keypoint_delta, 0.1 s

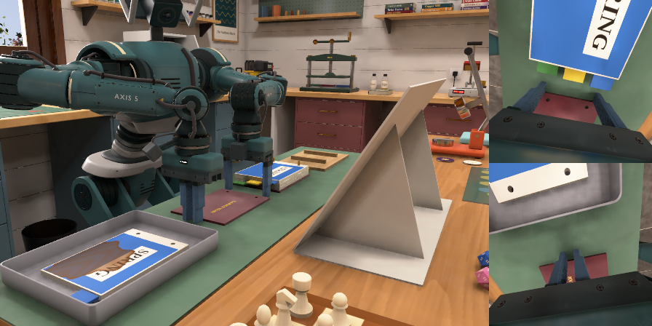R -96 278 730, -1 100 -2, -85 0 52, 14. L 8 278 900, 2 100 2, 85 0 -52, 90. Base. Camera 291, 0 23 97, 100 -1 0

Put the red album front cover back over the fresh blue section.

R502491505499500506507500501 L497490497493500498501500493
